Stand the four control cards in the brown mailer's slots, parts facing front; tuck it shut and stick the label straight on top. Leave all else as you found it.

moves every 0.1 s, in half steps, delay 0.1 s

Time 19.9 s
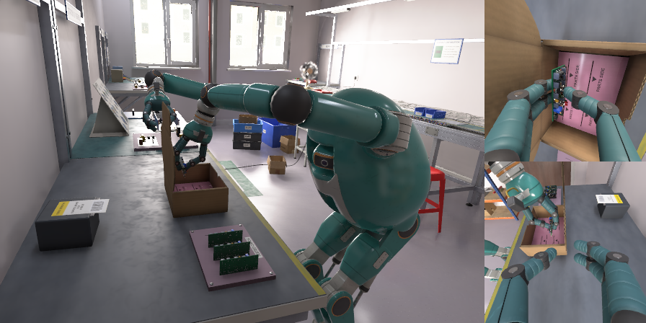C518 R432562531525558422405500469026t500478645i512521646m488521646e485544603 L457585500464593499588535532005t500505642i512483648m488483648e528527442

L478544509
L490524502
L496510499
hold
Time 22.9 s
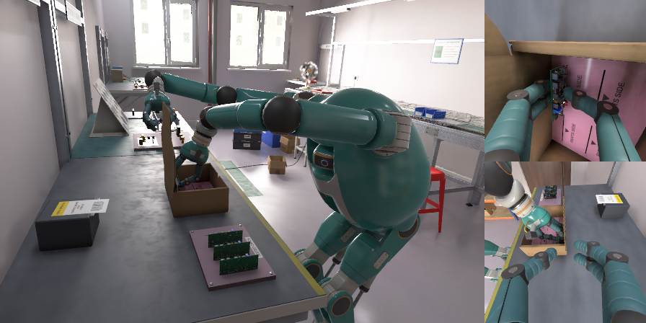C518 R432562531525558422405500469026t500478645i512521646m488521646e485544603 L453600501459591489586542528005t500505641i512483648m488483648e523534449

hold
L500502500
hold
hold
L500500497501500501500
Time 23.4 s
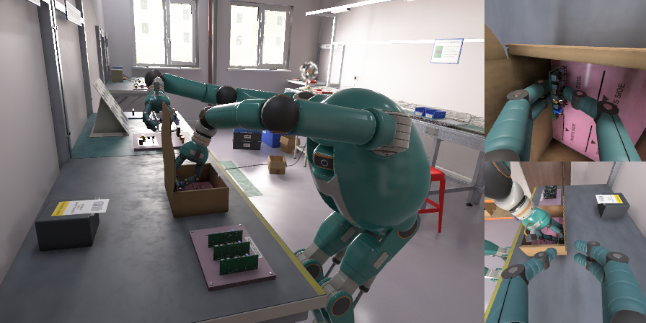C518 R432562531525558422405500469026t500478645i512521646m488521646e485544603 L453601501459590487586543527005t500505641i512483648m488483648e523534451

L501500496
L500500494
L500502497
L501502499496498499500
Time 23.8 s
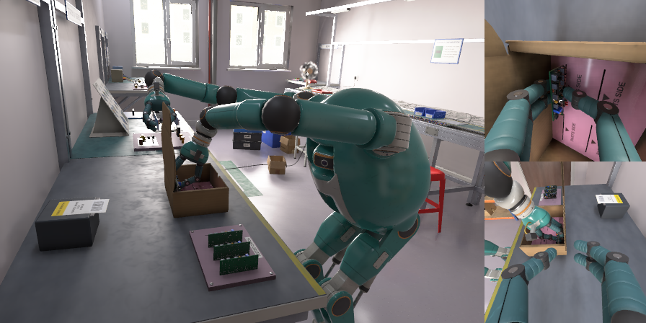C518 R432562531525558422405500469026t500478645i512521646m488521646e485544603 L453601500459590488586543527005t500505641i512483648m488483648e523534450

L500504500491500497500
L499506501490500496500
L500506503490500496500
L499508504490500496500
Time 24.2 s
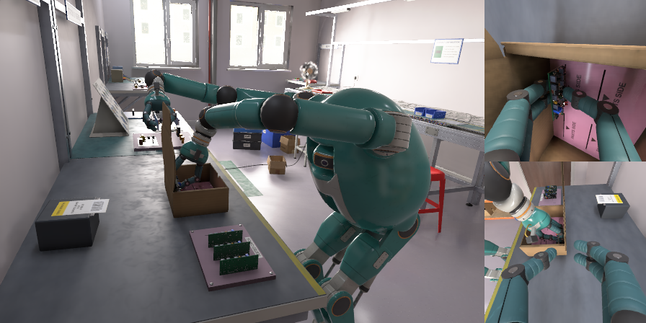C518 R432562531525558422405500469026t500478645i512521646m488521646e485544603 L453601500461590482587543525005t500504641i512483648m488483648e523534452

L499508504493500499500
hold
hold
Lt500494497i500507498m500506498
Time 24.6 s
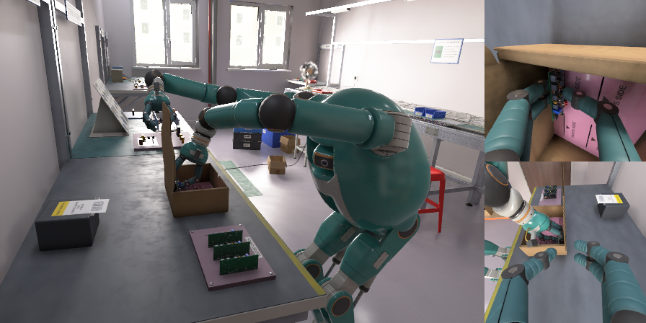C518 R432562531525558422405500469026t500478645i512521646m488521646e485544603 L453602500461590479587543523005t500504641i512482648m488482648e522534455

Lt500499500i500502500m500501500
Lt500501500i500499500m500499500
Lt500502500i500498500m500498500
Lt500504500i500497499m500497499
Lt500505500i500496499m500496499
Lt500505501
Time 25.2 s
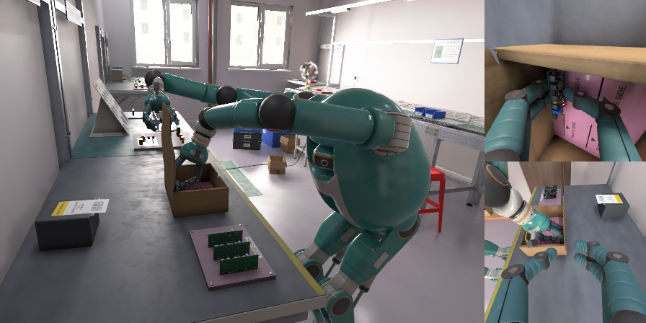C518 R432562531525558422405500469026t500478645i512521646m488521646e485544603 L453602500461590479587543523010t500506640i512479648m488479648e522534456

Lt500505501i500499500m500498500
L500498500t500505502
L500492500t500505502
L500482500
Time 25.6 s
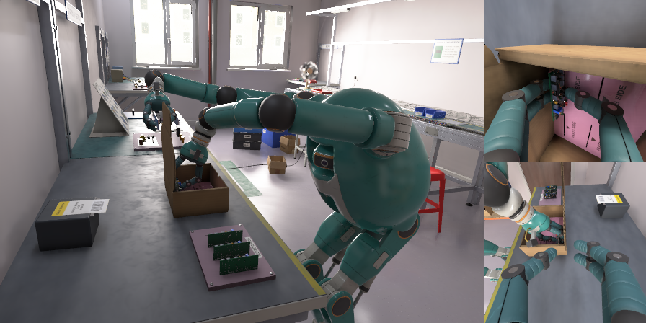C518 R432562531525558422405500469026t500478645i512521646m488521646e485544603 L453601501461590479587543523015t500509640i512478648m488477648e522534456

L504464501t500503501
L511446497t500504502i500502499m500502499
L524436484501496499500t500505503m500503499e517454477
L538438467504490499500t500506503i500503499
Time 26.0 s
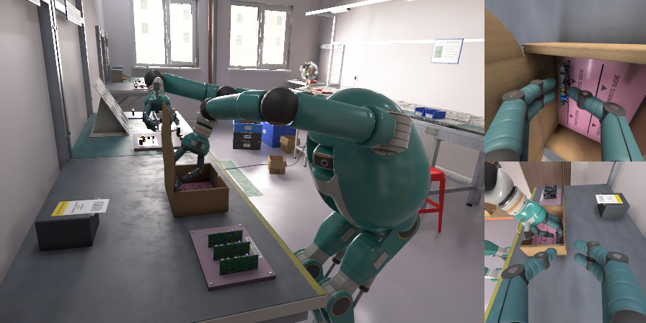C518 R432562531525558422405500469026t500478645i512521646m488521646e485544603 L455593500461590479587543524019t500514643i512478647m488478647e523530454

L550444443507482498500
L557456421513474498500t500503501m500502500
L559470407517464497500
L558484403518456495500
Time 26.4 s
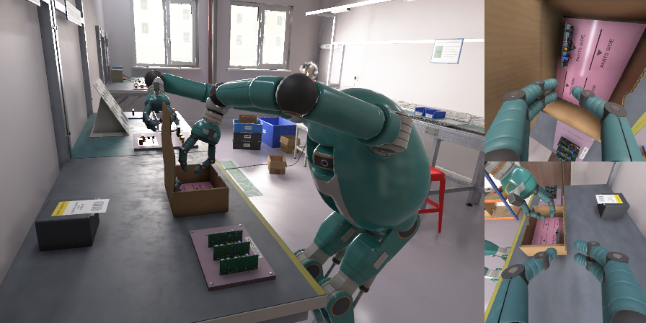C518 R432562531525558422405500469026t500478645i512521646m488521646e485544603 L466581486465592480582540540022t500519645i512480647m488480647e530521441

L556492399520448494500t500501500
L555498397521440493500e561496423
L549504395521432493500
L541508392521424493500
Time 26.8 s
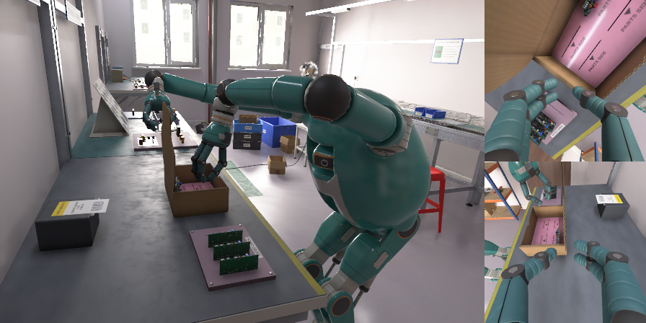C518 R432562531525558422405500469026t500478645i512521646m488521646e485544603 L479580464477596483559528576022t500520645i512481647m488481647e543520422

L534512391521414490500
L531514391518408490500
L527518395514414488500e533508471
L524522403508428489500
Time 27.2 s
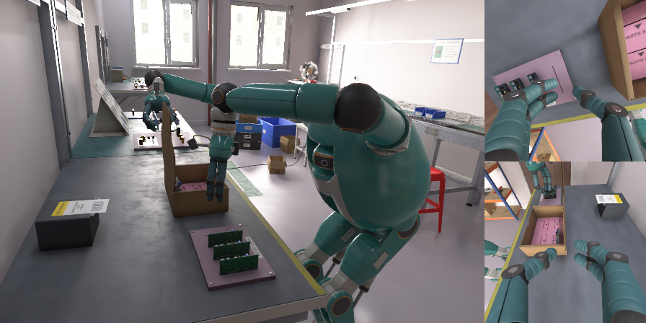C518 R432562531525558422405500469026t500478645i512521646m488521646e485544603 L487583440494599488502512599022t500520645i512481647m488481647e554523410

L519530420506450491500
L516536440501474496500
L509530462501490499500
L505520480500498500500
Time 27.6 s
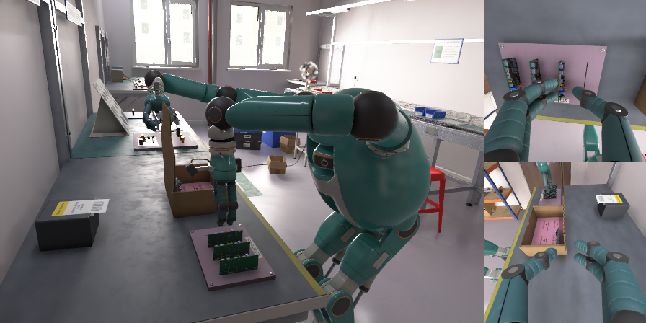C518 R432562531525558422405500469026t500478645i512521646m488521646e485544603 L491589424503600492470509595022t500520645i512481647m488481647e560525405

L501510493
hold
L500500500
hold
L500502500
L500512500
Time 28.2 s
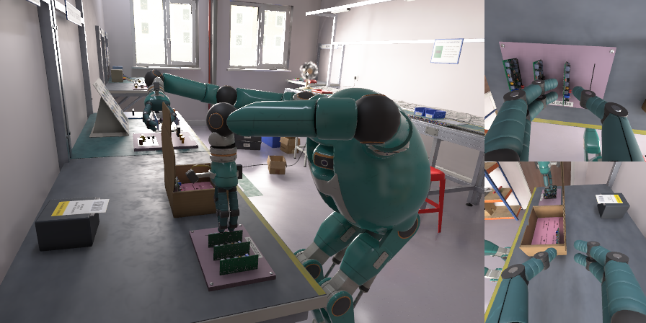C518 R432562531525558422405500469026t500478645i512521646m488521646e485544603 L491591423502600492470509595022t500520645i512481647m488481647e561527404

L500524500
L500536500
L500540500
L500532500
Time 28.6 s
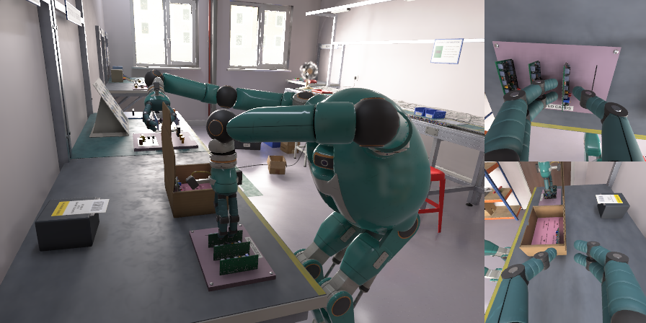C518 R432562531525558422405500469026t500478645i512521646m488521646e485544603 L491596423502600492470509595022t500520645i512481647m488481647e560529404

L500516500
L500506500
hold
hold
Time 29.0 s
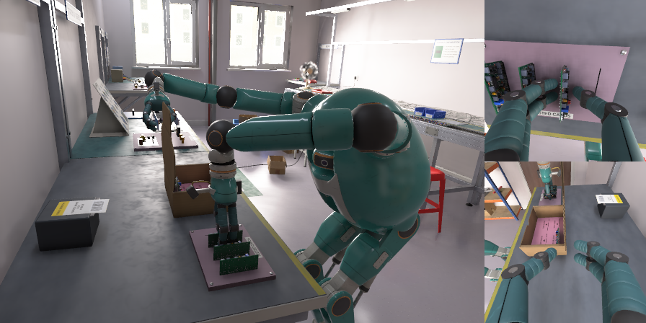C518 R432562531525558422405500469026t500478645i512521646m488521646e485544603 L491601423502600492470509595022t500520645i512481647m488481647e560531404

Lt500499500i500501500m500503499
Lt500496500i500505500m500506499
Lm500506500
Lt500496500i500505500
Lt500496500i500505500m500504500
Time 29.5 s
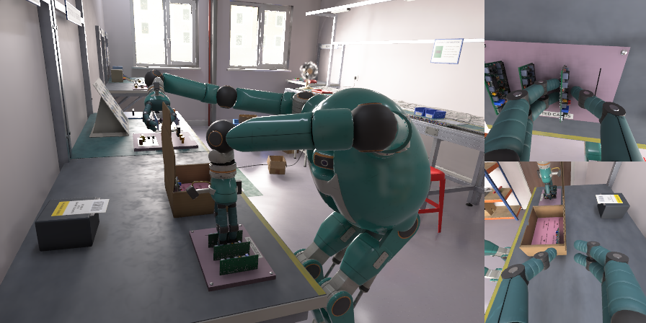C518 R432562531525558422405500469026t500478645i512521646m488521646e485544603 L491601423502600492470509595014t500517645i512484647m488486647e560531404

Lt500496500i500505500m500505500
Lt500496500i500505500m500505500
Lt500501500i500505500m500501500
Lt500497499i500502499m500503499
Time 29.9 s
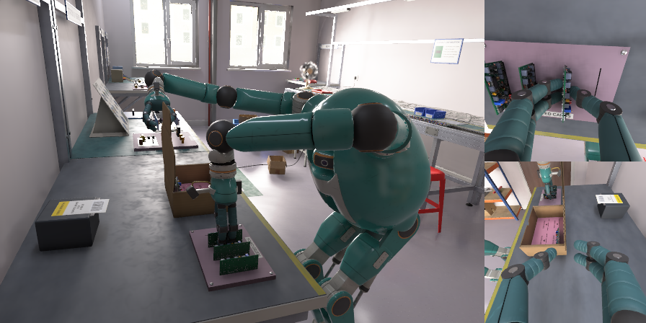C518 R432562531525558422405500469026t500478645i512521646m488521646e485544603 L491600423502600492470509595008t500514646i512489647m488489647e560531404

Lt500492497i500505498m500506497
Lt500487494i500508496m500510496
L500498500t500487494i500509496m500510496
L500492500i500510496m500511496
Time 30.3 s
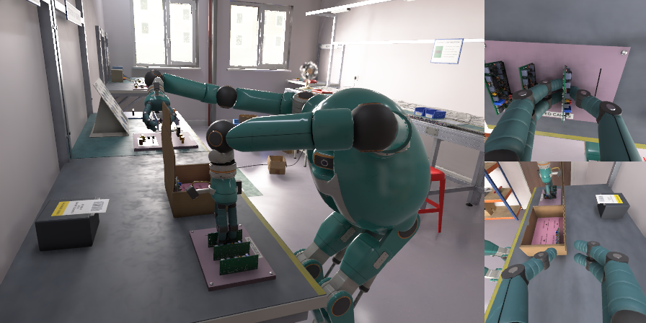C518 R432562531525558422405500469026t500478645i512521646m488521646e485544603 L491601423502600492470509595006t500513645i512490647m488490647e560531404

L499472501t500488495
L499452501
L500448500
L500456500
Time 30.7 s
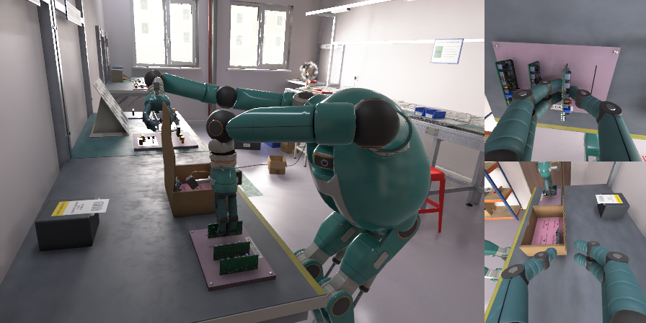C518 R432562531525558422405500469026t500478645i512521646m488521646e485544603 L491593423502600492470508595006t500512645i512490647m488490647e560529404

L500472500e501484504
hold
hold
Lt500496500i500501500m500501500
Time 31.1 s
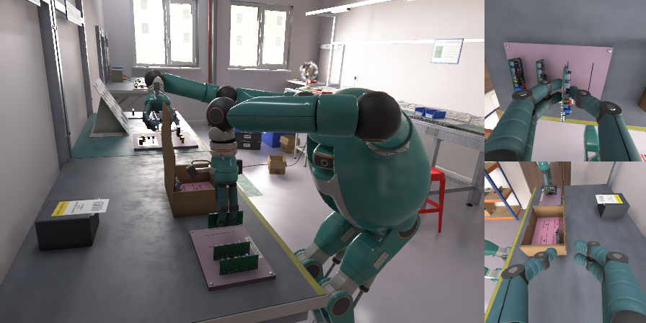C518 R432562531525558422405500469026t500478645i512521646m488521646e485544603 L491588423502600492470509595006t500512645i512490647m488490647e561526405

Lt500487494
Li500502500m500501499
Lt500488494i500505499
Lt500490495i500509497m500505497
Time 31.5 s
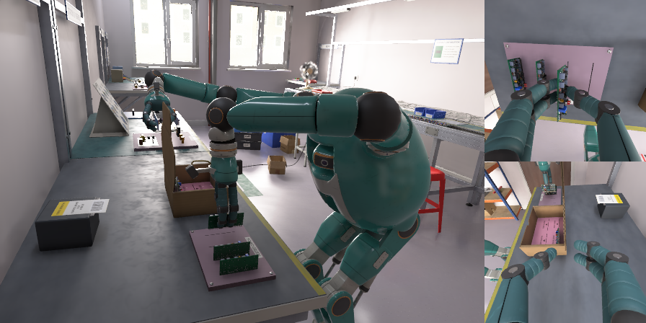C518 R432562531525558422405500469026t500478645i512521646m488521646e485544603 L491589423502600492470509595006t500509644i512486648m488486648e561526405

Lm500509497
Lt500490495
hold
hold
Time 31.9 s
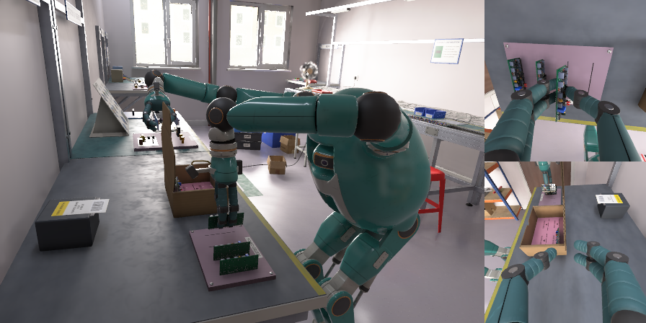C518 R432562531525558422405500469026t500478645i512521646m488521646e485544603 L491589423502600492470509595006t500508643i512486648m488486648e561526405

L496494516499514501500
L489486537497532503500
L483474564494556503500
L477468587492574503500
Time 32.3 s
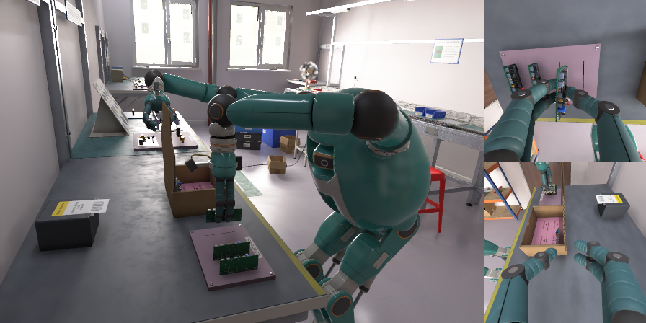C518 R432562531525558422405500469026t500478645i512521646m488521646e485544603 L489587428499599490486510599006t500508643i512486648m488486648e560525405

L475466601489588503500e461480535
L473470602487594502500e460478539
L472478601484594502500e458486540
L470486599483590500500e455488546
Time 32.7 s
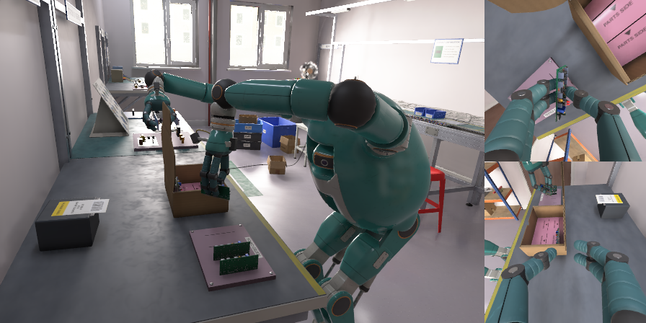C518 R432562531525558422405500469026t500478645i512521646m488521646e485544603 L484580449488598484550519585006t500508643i512486648m488486648e552521412

L462494597483578500500
L451498594484566499500
L441508584487550499500
L435520570490536502500
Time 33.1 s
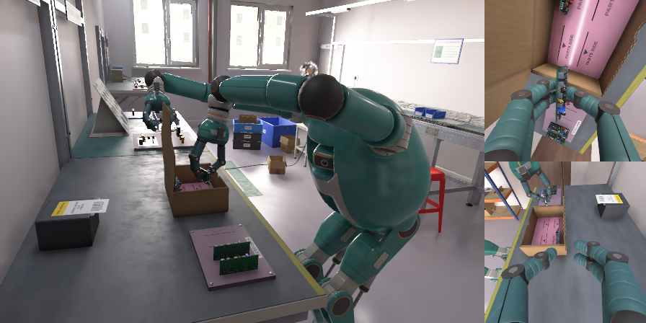C518 R432562531525558422405500469026t500478645i512521646m488521646e485544603 L474579470479596481587527542005t500508643i512486648m488486648e540520425

L441542541493522502500
L452558512497512500500
L467558493500506500500
L480548489
